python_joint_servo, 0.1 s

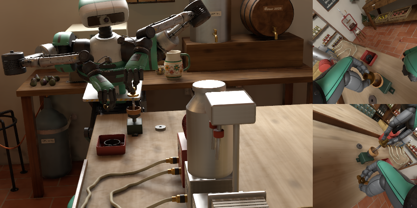R joints 105 35 -85 121 69 -66 44, 442 49 73, -1 0 -100, 68 73 -1, 13, tips 16 30 124, 24 58 126, 7 56 125, -10 43 56, -22 42 51. L joints -13 132 39 113 106 -46 33, 542 167 175, 0 0 -100, -94 35 0, 13, tips 15 -32 124, 24 -60 126, 7 -59 125, -10 -43 56, -22 -41 51. Torso joints 153. Base. Camera 2283 372 640, -95 -6 -29, -6 100 -4
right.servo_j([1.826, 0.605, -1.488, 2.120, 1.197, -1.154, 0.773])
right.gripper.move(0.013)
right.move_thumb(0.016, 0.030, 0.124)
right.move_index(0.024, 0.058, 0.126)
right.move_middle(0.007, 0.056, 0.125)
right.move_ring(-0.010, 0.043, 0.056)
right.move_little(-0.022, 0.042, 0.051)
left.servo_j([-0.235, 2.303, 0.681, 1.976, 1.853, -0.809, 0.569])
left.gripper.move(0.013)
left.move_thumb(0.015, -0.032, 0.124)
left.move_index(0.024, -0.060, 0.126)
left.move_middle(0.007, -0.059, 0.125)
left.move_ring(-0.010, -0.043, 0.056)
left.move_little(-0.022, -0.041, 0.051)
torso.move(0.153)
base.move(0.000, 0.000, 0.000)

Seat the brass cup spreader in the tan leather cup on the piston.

right.gripper.move(0.000)
right.move_thumb(0.016, 0.038, 0.122)
right.move_index(0.023, 0.051, 0.123)
right.move_little(-0.021, 0.041, 0.052)
left.servo_j([-0.234, 2.302, 0.682, 1.977, 1.854, -0.809, 0.570])
left.gripper.move(0.000)
left.move_thumb(0.017, -0.052, 0.117)
left.move_index(0.022, -0.049, 0.122)
left.move_middle(0.006, -0.051, 0.122)
left.move_little(-0.021, -0.041, 0.051)
